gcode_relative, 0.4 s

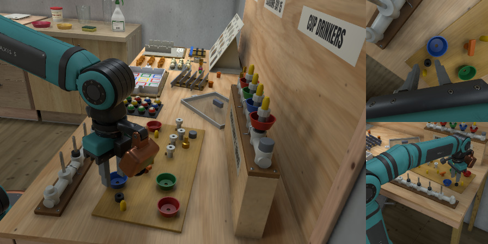R 565 -135 71, 0 1 -100, 53 85 0, 35. Camera 729 -625 496, -3 88 -48, 100 6 6

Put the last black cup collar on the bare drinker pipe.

G91 G1 X6.1 Y-5.2 Z-1.3 A-0.2 B-0.4 C0.3 S35.0
